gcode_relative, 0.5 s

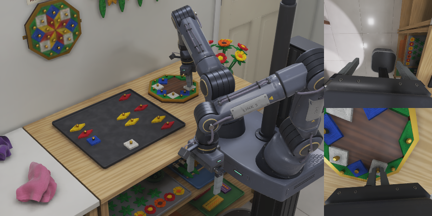R -168 -636 40, -6 11 -99, -87 -49 0, 11. L 422 140 280, 0 0 -100, 0 -100 0, 110. Base. Camera 1109 868 1189, -49 -67 -55, -81 59 0

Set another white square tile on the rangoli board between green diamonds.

T1 G91 G1 X0.2 Y-0.4 Z-2.9 A0.0 B0.0 C0.0 S31.0
